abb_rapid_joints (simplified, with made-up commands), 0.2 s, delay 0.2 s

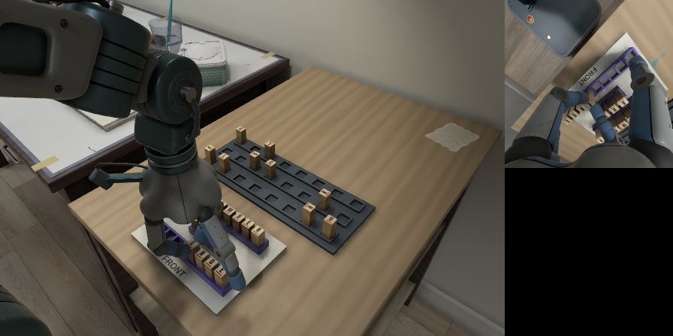R joints 55 -65 -4 133 0 51 10, 415 -89 63, 0 0 -100, 100 0 0, 11, tips 0 -14 157, 97 0 156, 0 15 157, -98 0 156. Torso joints 458. Base. Camera 236 -398 499, 54 53 -65, 68 -73 -3
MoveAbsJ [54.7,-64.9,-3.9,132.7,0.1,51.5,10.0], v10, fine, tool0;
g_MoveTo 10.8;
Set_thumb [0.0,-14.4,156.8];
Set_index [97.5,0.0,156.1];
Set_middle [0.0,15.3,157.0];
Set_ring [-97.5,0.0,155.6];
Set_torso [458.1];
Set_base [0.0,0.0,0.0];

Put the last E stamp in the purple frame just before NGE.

MoveAbsJ [54.6,-64.8,-2.9,133.5,0.1,49.5,10.0], v20, fine, tool0;
g_MoveTo 0.0;
Set_thumb [0.0,-5.9,151.9];
Set_index [97.1,0.0,156.3];
Set_middle [0.0,1.2,149.7];
Set_base [0.1,0.0,0.0];
